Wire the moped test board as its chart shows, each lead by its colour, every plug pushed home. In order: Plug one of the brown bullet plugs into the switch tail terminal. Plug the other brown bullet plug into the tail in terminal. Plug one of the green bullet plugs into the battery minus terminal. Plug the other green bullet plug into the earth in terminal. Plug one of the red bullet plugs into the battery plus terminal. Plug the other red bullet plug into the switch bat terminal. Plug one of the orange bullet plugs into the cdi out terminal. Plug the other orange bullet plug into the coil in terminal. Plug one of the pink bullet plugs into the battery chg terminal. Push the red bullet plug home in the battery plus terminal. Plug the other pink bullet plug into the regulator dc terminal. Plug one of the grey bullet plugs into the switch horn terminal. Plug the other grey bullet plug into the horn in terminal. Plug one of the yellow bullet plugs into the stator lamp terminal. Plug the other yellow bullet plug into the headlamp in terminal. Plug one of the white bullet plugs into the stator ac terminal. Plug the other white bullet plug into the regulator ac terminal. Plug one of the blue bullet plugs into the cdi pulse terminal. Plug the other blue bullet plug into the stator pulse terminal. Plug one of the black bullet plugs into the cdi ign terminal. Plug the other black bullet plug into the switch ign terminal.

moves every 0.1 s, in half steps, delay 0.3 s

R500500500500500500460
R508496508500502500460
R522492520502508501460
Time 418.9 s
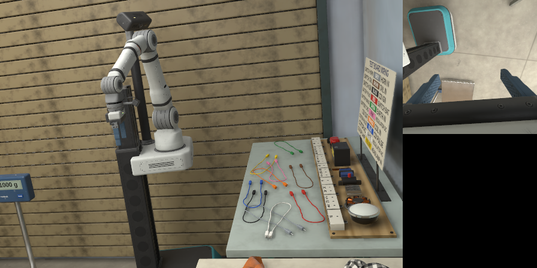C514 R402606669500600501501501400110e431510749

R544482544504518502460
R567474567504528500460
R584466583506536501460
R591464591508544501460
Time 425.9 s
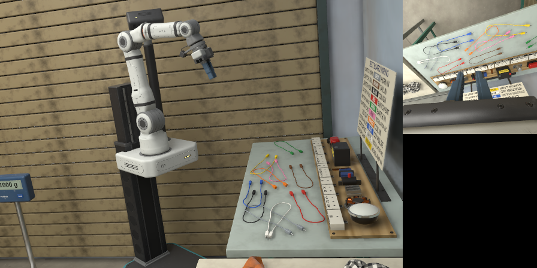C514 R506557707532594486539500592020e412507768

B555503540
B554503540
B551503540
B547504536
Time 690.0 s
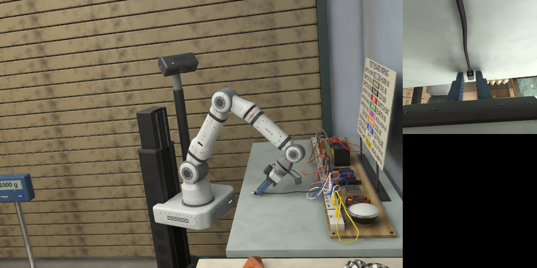C514 R536678665431570517476499403021e514581697

R501482503
R506462507
R517430516
R531404529500498496500
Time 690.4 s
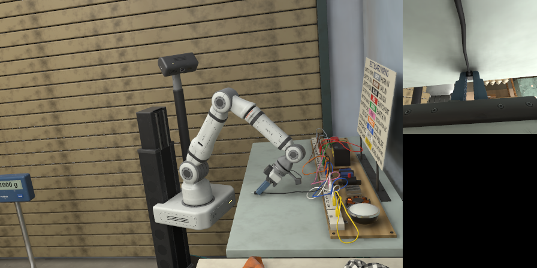C514 R536678665431570517476499403011e514581697

R545390542499498487500
R554390550498498479500
R563396556497498472500
R567400560496498470500
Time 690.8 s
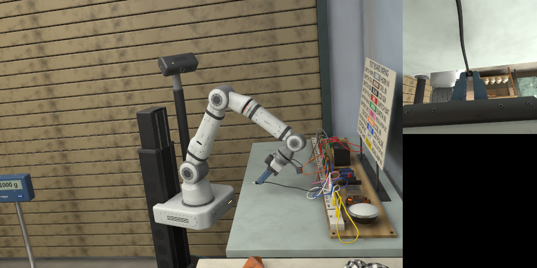C514 R540665668432571516477499403011e510577702

R570402564496498465500
R571406566495498463500
R573410567495496461500
R575412568495496461500
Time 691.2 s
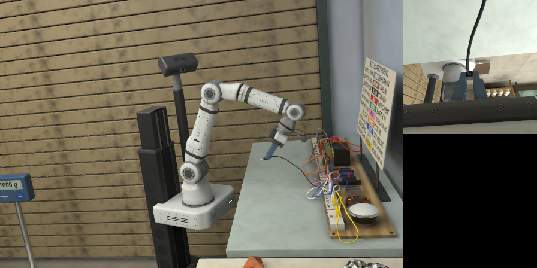C514 R552642680446583513478501402011e502572712

R579416570494496458500
R581422573495496456500
R586430577493496456500
R589442581493496456500
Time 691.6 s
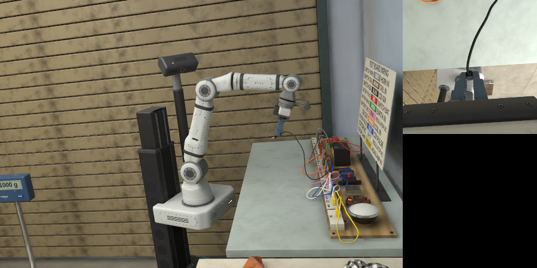C514 R568623694470595508481503402011e496569718

R593458587493496456500
R596474590496496455500
R599500592495496456500
R597526591495496456500
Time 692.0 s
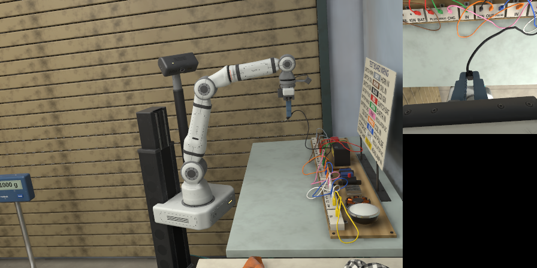C514 R585608710501600503485503401011e494568723

R591554586494498458500
R581576579494498458500
R572592574494496460500
R566602568495496463500
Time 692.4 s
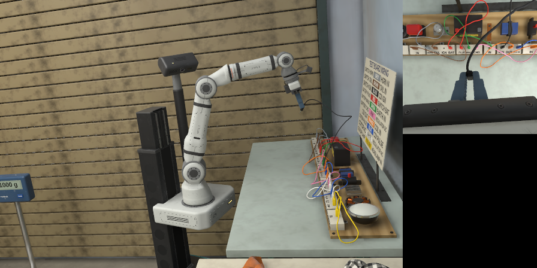C514 R605607729531595500489503401011e495568728

R558610561495496467500
R554616552496498470500
R542620543495498476500
R533622534497498483500
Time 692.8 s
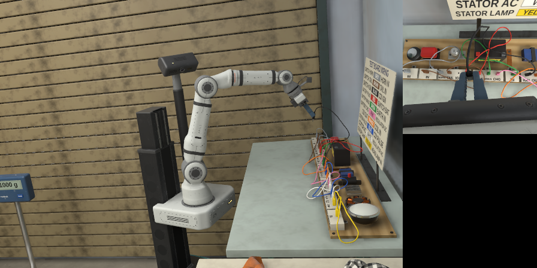C514 R618621744553585497492502400011e495568732

R521610522500498491500
R510588513
R499560506
R491538505
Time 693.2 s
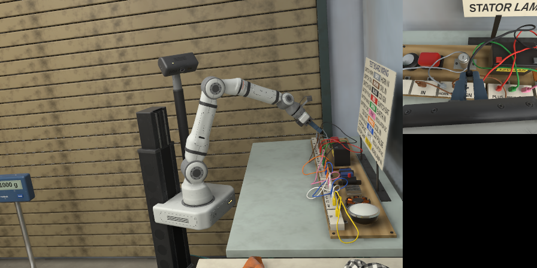C514 R629648755570572495494500400011e504571736

R481518503
R477506503
R483500503
hold
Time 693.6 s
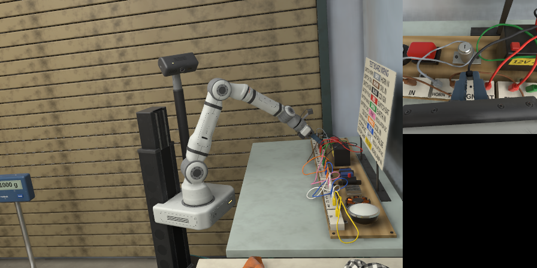C514 R630661757571571496494501400011e510574738

hold
hold
hold
R503502499
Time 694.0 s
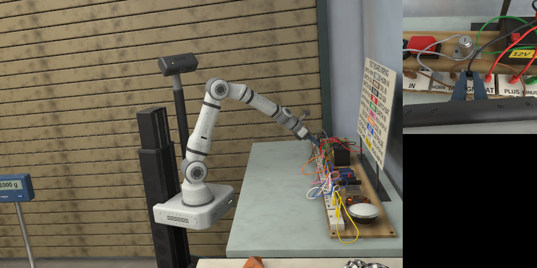C514 R627662758571571496494501400011e508573738

R503504499
R503506499
R500510500
R500512500
R500512500
